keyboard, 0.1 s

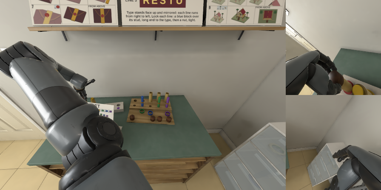R 515 205 55, 0 100 0, 79 0 61, 96, tips 17 -13 122, 29 106 123, 6 107 125, -18 107 121. L -481 485 600, 0 100 2, 88 1 -48, 33, tips 17 -23 123, 26 -72 124, 6 -73 125, -14 -43 56. Base. Head 52 37. Camera 635, 0 60 80, 100 0 0

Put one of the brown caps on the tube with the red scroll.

L> z2 index 0 -1 0
